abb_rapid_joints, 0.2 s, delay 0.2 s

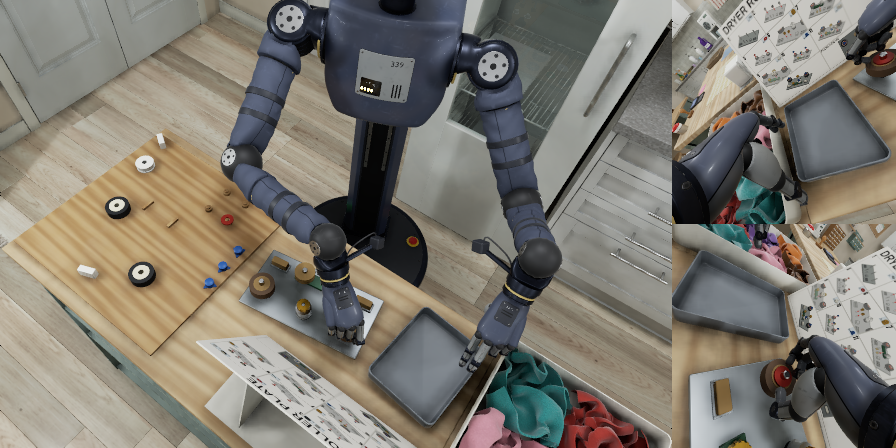R joints 55 11 -62 80 38 -66 23, 606 45 51, 0 0 -100, 83 56 0, 23, tips 16 21 107, 17 73 108, 6 43 75, -10 40 66, -21 39 60. L joints 33 28 -3 95 39 -90 -10, 599 310 119, 0 0 -100, -94 33 0, 96, tips 15 12 123, 24 -105 124, 6 -106 125, -10 -40 66, -21 -39 60. Torso joints 710. Base. Camera 1061 75 1075, -57 -9 -82, -23 97 5
T_ROB_R: MoveAbsJ [55.1,11.3,-61.9,79.7,38.1,-66.2,23.5], vmax, fine, tool0;
T_ROB_R: g_MoveTo 22.8;
T_ROB_R: Set_thumb [16.2,20.6,106.5];
T_ROB_R: Set_index [16.7,73.3,107.8];
T_ROB_R: Set_middle [6.4,43.4,74.8];
T_ROB_R: Set_ring [-10.1,40.0,66.3];
T_ROB_R: Set_little [-21.0,39.1,59.5];
T_ROB_L: MoveAbsJ [32.9,27.9,-3.3,95.3,39.1,-89.7,-10.0], vmax, fine, tool0;
T_ROB_L: g_MoveTo 96.0;
T_ROB_L: Set_thumb [15.2,12.3,123.0];
T_ROB_L: Set_index [23.9,-105.4,124.3];
T_ROB_L: Set_middle [6.0,-106.2,125.3];
T_ROB_L: Set_ring [-9.9,-40.4,66.4];
T_ROB_L: Set_little [-21.4,-39.4,60.0];
Set_torso [710.4];
Set_base [0.0,0.0,0.0];

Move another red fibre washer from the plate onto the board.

T_ROB_R: MoveAbsJ [55.1,11.3,-61.9,79.7,38.0,-66.2,23.6], vmax, fine, tool0;
T_ROB_R: g_MoveTo 15.4;
T_ROB_R: Set_thumb [17.2,25.7,106.5];
T_ROB_R: Set_index [16.7,68.3,107.8];
T_ROB_R: Set_middle [6.4,43.4,75.0];
T_ROB_R: Set_ring [-10.1,39.5,65.9];
T_ROB_R: Set_little [-20.7,39.1,59.6];
T_ROB_L: Set_thumb [15.1,12.0,123.1];
T_ROB_L: Set_index [23.5,-105.6,124.3];
T_ROB_L: Set_middle [5.5,-106.2,125.3];
T_ROB_L: Set_ring [-9.9,-40.6,66.6];
T_ROB_L: Set_little [-21.6,-38.9,59.2];
